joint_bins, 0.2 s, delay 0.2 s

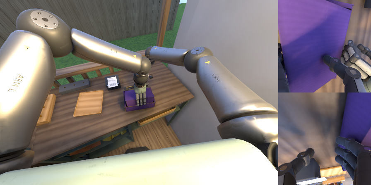R joints 90 12 -117 52 -53 40 -43, 650 -52 63, -13 43 -89, -99 -7 11, 43, tips 0 -31 145, 23 31 147, 0 29 147, -23 30 146. L joints 110 -5 -122 95 -59 2 14, 530 -59 115, 27 2 -96, 96 8 27, 78, tips 0 6 144, 23 -89 139, 0 -90 140, -23 -89 139. Torso joints 761. Base. Head -7 53. Camera 130 -10 657, 59 -7 -80, -12 -99 0

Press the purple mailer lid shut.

128 128 128 128 128 128 128 87 128 128 128 128 128 128 128 128 128 128 128 128 128 128 128 128 128 128 128 177 128 128 125 128 128 128 128 128 128 128 127 127 128 128 128 128 128 128
